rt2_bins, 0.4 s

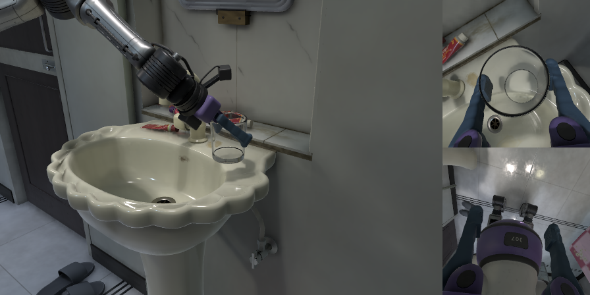R 372 57 1076, 0 0 -100, 0 -100 0, 100. L 567 662 883, 21 69 -69, 96 -29 0, 87. Camera 1029 59 1164, -58 72 -39, 78 63 -1

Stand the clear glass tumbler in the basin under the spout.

0 128 128 128 128 128 128 0 88 82 111 132 127 114 57
